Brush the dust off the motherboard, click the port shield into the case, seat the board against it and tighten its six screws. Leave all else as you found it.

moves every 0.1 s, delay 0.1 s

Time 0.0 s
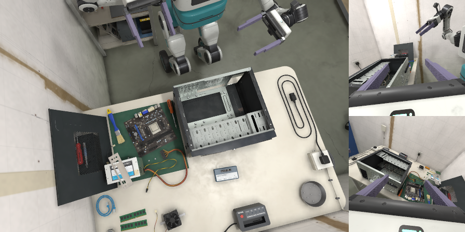C577 R484672368536550421415483450128e402686429 L578698385412507453453501588128e637751465

hold
R500498500e500498500 L500498500
R500493500e500493500 L500493500e500493500
R500487500e500487500 L500487500e500487500
R500481500e501482497 L500481500e500482500
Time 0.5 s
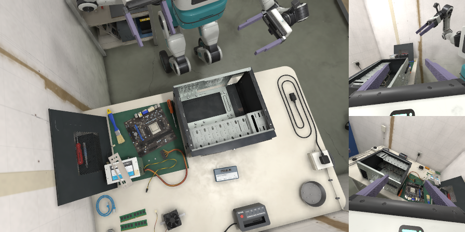C577 R484669368536550421415483450128e402683429 L578695385412507453453501588128e637748465

R500476500e502479491 L500476500e501478498
R500474500e503479488 L500475500e502477498
R500478500e502480493 L500478500e501478499
R500480500e500479500 L500480500e500480500
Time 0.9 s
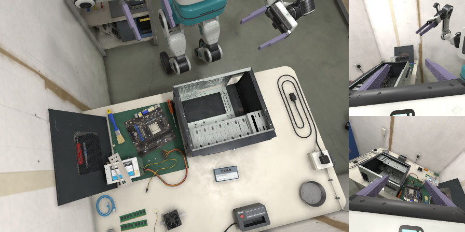C577 R484658368536550421415483450128e403674425 L578684385412507453453500588128e637738464

R501480500e500479500 L500480500e500480500
R501480500e500480499 L500480500e500480500
R500480500e500480499 L500480500e500480500
R500480500e500480500 L500481500e500481501
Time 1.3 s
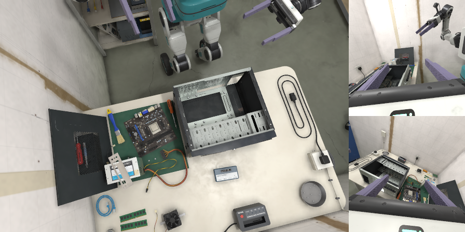C577 R484649368536550421415483450128e403665425 L578675385412507453453500588128e637729464

R500481500e500481501 L500481500e499481501
R500480500e500480500 L500480500e499480500
R500479500e500479500 L500479500e500479500
R500480500e500479501 L500479500e500479500
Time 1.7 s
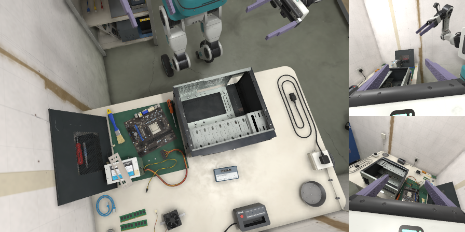C577 R484640368536550421415483450128e403656425 L578666385412507453453500588128e637720464

R500483500e498479509 L500483500e499481502
R500488500e496482515 L500488500e498486504
R500494500e498490510
hold
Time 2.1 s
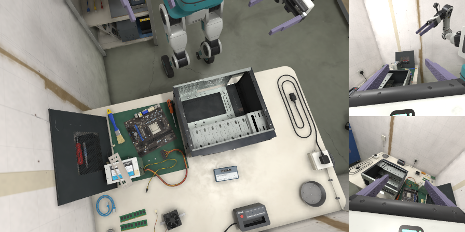C577 R484635368536550421415483450128e402649430 L578661385412507453453501588128e636713465

L500500500
hold
hold
hold
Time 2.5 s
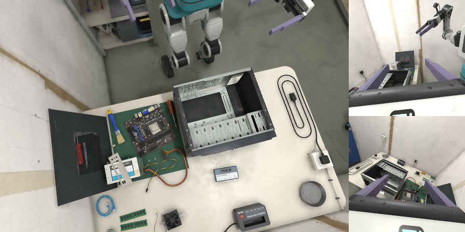C577 R484635368536550421415483450128e402649430 L578661385412507453453501588128e637714465

B502500493
B505500480
B509500466
R499500500 L499500499 B512499453
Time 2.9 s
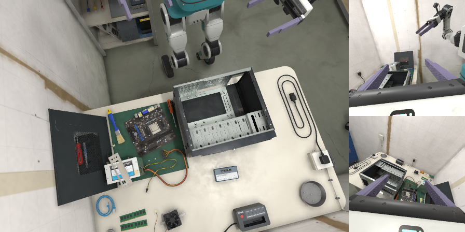C577 R478635369531550419412483455128e400649435 L574661381409507458458501591128e636714457

L499500499 B515499442
B517499434
B518499430
B518499429
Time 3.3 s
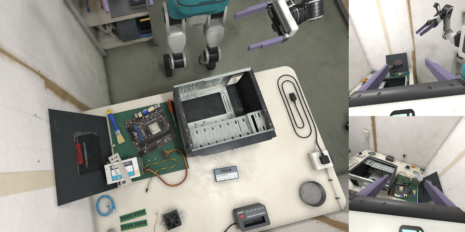C577 R460635374515550415405483473128e396649454 L555661367403507477477500597128e632714430

R499500501 L499500500 B518499431
B516499436
R500500500 B514499444
B511499456
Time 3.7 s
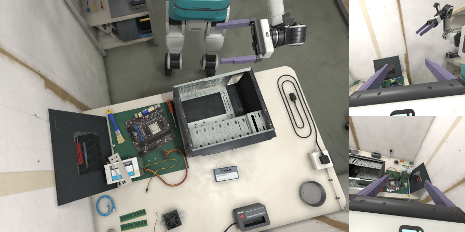C577 R442635383498550413402483492128e396649474 L534661357400507497497500600128e622714404

L501500500 B508500469
B504500483
R501500499 L502500501 B505500496
B514500503
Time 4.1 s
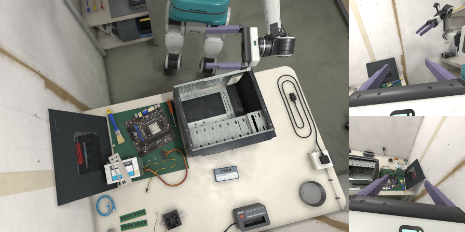C577 R437635386493550413402483498128e396649479 L528661354400507503503501600128e618714396

L501500499 B529500505
B543500506
B553501507
B557501508
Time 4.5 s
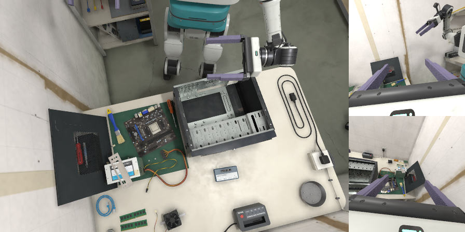C577 R436635367494550413402483496128e394649460 L528661337400507500500501600128e617714381

B556500508
B551500507
B542500506
B529500504
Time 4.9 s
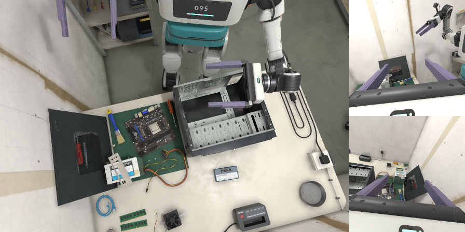C577 R436635342496550413402483494128e391649434 L528661314400507498498500600128e616714360

B514500502
hold
L500499502
hold
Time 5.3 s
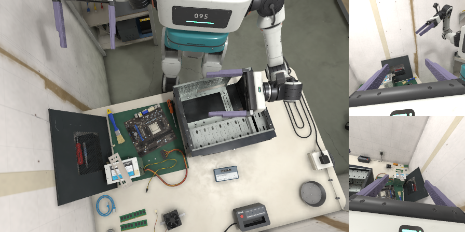C577 R436635339497550413402483494128e390649430 L528661312400507498498501600128e616714357

hold
hold
hold
R500514482503496497460
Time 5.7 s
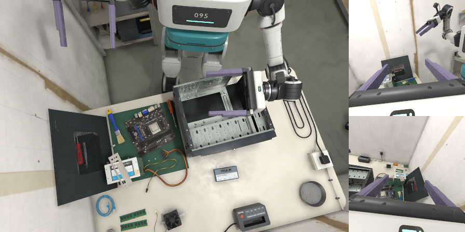C577 R436635338498550413402483493128e391649430 L528661311400507498498501600128e616714357

R500528464507491495460
R499534458508490494460
R499535460507491494460
R497538465507492495460
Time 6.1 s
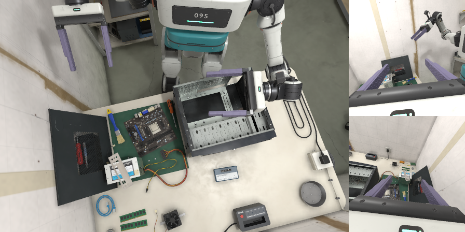C577 R436649322513559420403492479084e390650427 L528661311400507498498500600128e616714357

R495540468506494496460
R494543471505495497468
R492546474505496497500
R491547477505497497500
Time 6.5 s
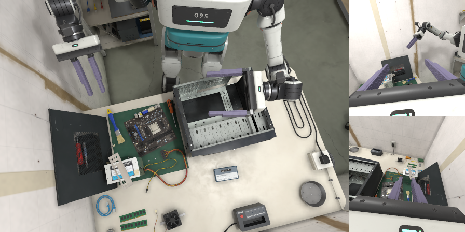C577 R433667309522565427404500470031e389651422 L528661311400507498498501600128e616714357

R491548480505497498500
R490549485504498499500
R490551489504498500500
R489552493504498501500
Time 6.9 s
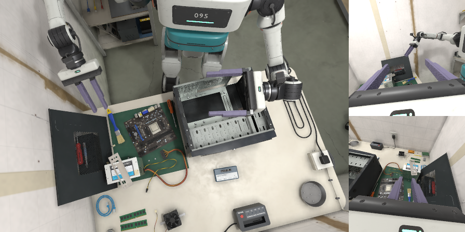C577 R428692302527570434406504466031e388653418 L528661311400507498498501600128e616714357

R489553496504499501500
R489553498504499501500
R489552499504499502500
R489551503505499502500
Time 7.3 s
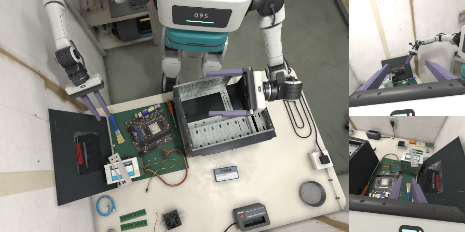C577 R424713301527574438407505465031e388656415 L528661311400507498498501600128e616714357

R489551508505498502500
R489551513504498503500
R489550517504498504500
R489550518504498504500
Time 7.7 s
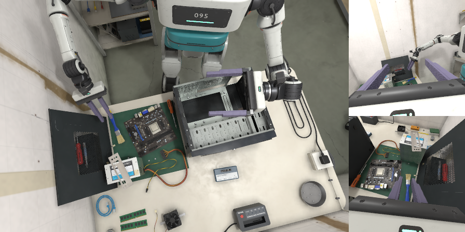C577 R419735306526579444408503462031e388658413 L528661311400507498498501600128e616714357

R490550519504498504500
R489550519505498504500
R489547517505498504500
R493532512503498503500
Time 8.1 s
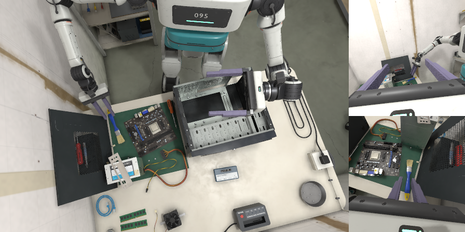C577 R415757314523584451409501459031e388663411 L528661311400507498498501600128e616714357

R497514506
R499504502
hold
hold
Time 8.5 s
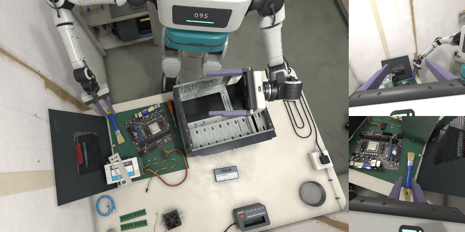C577 R414761315522585452409500458031e388664411 L528661311400507498498501600128e616714357

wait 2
R499508494
R498517489500499500500
R499519489
R500515492
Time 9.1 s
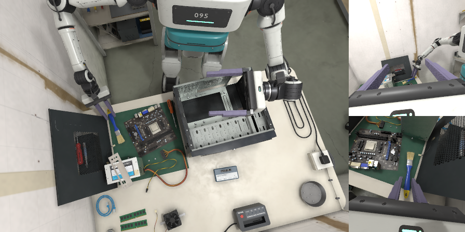C577 R413766312523585452410500457031e389669407 L528661311400507498498500600128e616714357

R501512493e502508490
R502511494
R502507495
hold
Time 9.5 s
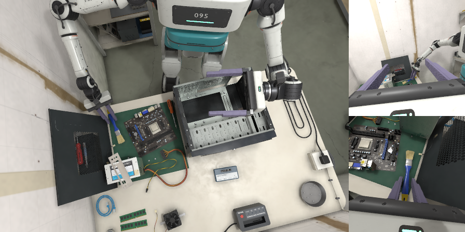C577 R414771309523585452410500457031e390673404 L528661311400507498498500600128e616714357

hold
hold
R500500500500500500469
hold
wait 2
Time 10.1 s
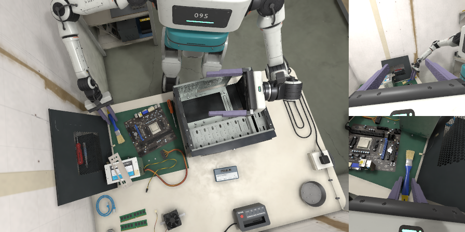C577 R414771309523585452410500457027e390673404 L528661311400507498498501600128e616714357

hold
hold
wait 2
R506481501
R515464502501500501500
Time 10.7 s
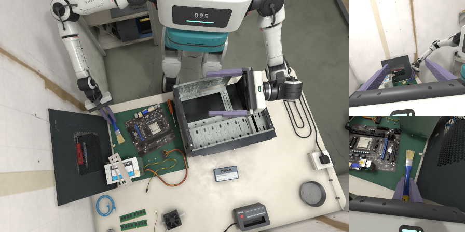C577 R415768309523585452410500457017e389671405 L528661311400507498498500600128e616714357

R525465501505500502500
R534476500508499503500
R541485498511499505500
R544489497513499506500
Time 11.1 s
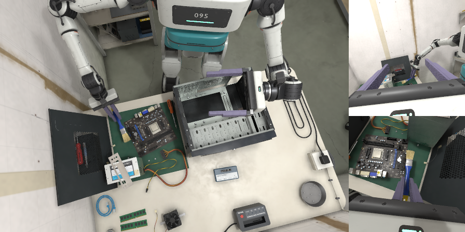C577 R429757310518591462410500457017e390671401 L528661311400507498498500600128e616714357

R545490497513500506500
R545490498513500506500
R545490498513499507500e523515448
R545490498513499507500e528511446
